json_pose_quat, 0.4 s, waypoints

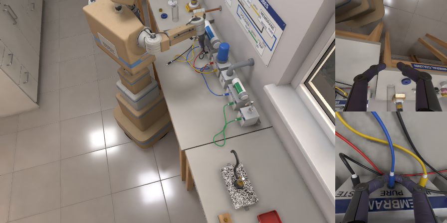R 513 -225 48, 15 0 -99, 47 88 8, 7, tips 0 -11 144, 0 13 145. L 316 245 125, 32 -4 -95, 25 97 4, 24, tips 0 21 146, 0 -19 146. Base. Camera -566 -1098 1328, 32 42 -85, 73 -69 -6
{"right": {"position": [0.513, -0.225, 0.048], "rotation": [0.074, 0.245, 0.966, 0.021], "gripper": 0.007, "thumb": [0.000, -0.011, 0.144], "index": [0.000, 0.013, 0.145]}, "left": {"position": [0.316, 0.245, 0.125], "rotation": [0.161, 0.130, 0.978, 0.000], "gripper": 0.024, "thumb": [0.000, 0.021, 0.146], "index": [0.000, -0.019, 0.146]}, "base": [0.000, 0.000, 0.000]}

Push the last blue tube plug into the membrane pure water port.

{"right": {"position": [0.523, -0.232, 0.049], "rotation": [0.081, 0.249, 0.965, 0.020], "gripper": 0.000, "thumb": [0.000, 0.021, 0.123], "index": [0.000, -0.033, 0.111]}, "left": {"position": [0.317, 0.244, 0.125], "index": [0.000, -0.020, 0.146]}}
